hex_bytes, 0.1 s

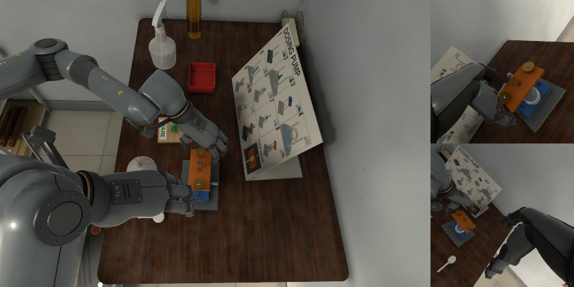R -86 464 120, 0 100 0, 96 0 27, 96, tips 17 -13 122, 29 106 123, 6 107 125, -18 107 121. L -2 683 321, 0 100 1, -93 -1 37, 75, tips 17 -1 124, 28 -92 125, 6 -93 124, -17 -93 121. Camera 844, 5 89 45, 100 -5 0

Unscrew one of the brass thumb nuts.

8008008008008008000008008008008008008008008008008008008007EF7D580180080080038D800800800800800800800800800800800800
